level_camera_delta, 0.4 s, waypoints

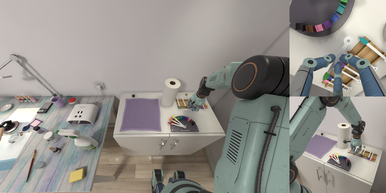R 368 626 418, 1 100 1, -12 -1 99, 10, tips 0 -15 147, 10 6 147, -11 7 147. Base. Camera 697, 0 76 65, 100 0 0

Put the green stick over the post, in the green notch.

R468501465499408500490t500504498i499498499m502498499 B500500500
